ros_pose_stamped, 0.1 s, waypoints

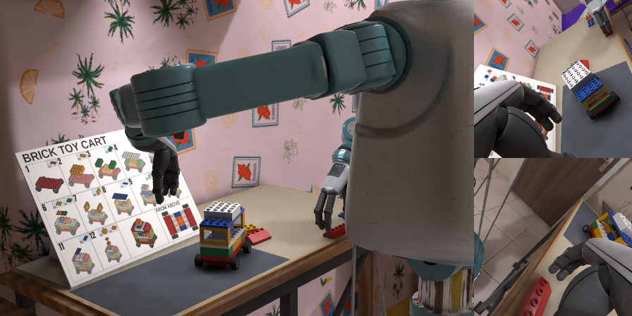R 370 -183 47, 0 0 -100, -1 100 0, 74, tips 15 2 124, 23 91 125, 6 91 125. L 460 280 207, 0 0 -100, -50 86 0, 42, tips 15 -18 124, 24 -76 126, 6 -75 126. Base. Camera -529 1146 585, 66 -72 -23, -74 -67 -2
right_pose: {position: {x: 0.3703, y: -0.1828, z: 0.0465}, orientation: {x: 0.004, y: -1.000, z: -0.001, w: 0.001}}
right_gripper: {position: 0.0741}
right_thumb: {thumb_x: 0.0147, thumb_y: 0.0022, thumb_z: 0.1240}
right_index: {index_x: 0.0232, index_y: 0.0913, index_z: 0.1251}
right_middle: {middle_x: 0.0059, middle_y: 0.0913, middle_z: 0.1249}
left_pose: {position: {x: 0.4600, y: 0.2803, z: 0.2074}, orientation: {x: -0.260, y: 0.966, z: 0.002, w: 0.001}}
left_gripper: {position: 0.0423}
left_thumb: {thumb_x: 0.0154, thumb_y: -0.0182, thumb_z: 0.1243}
left_index: {index_x: 0.0237, index_y: -0.0755, index_z: 0.1256}
left_middle: {middle_x: 0.0062, middle_y: -0.0755, middle_z: 0.1256}
base: {forward: 0.0000, left: 0.0000, turn_left: 0.000}

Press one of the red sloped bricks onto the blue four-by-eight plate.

right_pose: {position: {x: 0.3690, y: -0.1847, z: 0.0285}, orientation: {x: 0.007, y: -1.000, z: 0.003, w: 0.001}}
right_gripper: {position: 0.0738}
right_thumb: {thumb_x: 0.0148, thumb_y: 0.0017, thumb_z: 0.1240}
right_index: {index_x: 0.0233, index_y: 0.0911, index_z: 0.1251}
right_middle: {middle_x: 0.0059, middle_y: 0.0911, middle_z: 0.1249}
left_pose: {position: {x: 0.4606, y: 0.2794, z: 0.2077}, orientation: {x: -0.257, y: 0.966, z: 0.002, w: 0.001}}
left_gripper: {position: 0.0427}
left_thumb: {thumb_x: 0.0154, thumb_y: -0.0183, thumb_z: 0.1243}
left_index: {index_x: 0.0237, index_y: -0.0756, index_z: 0.1255}
base: {forward: 0.0001, left: 0.0001, turn_left: 0.000}
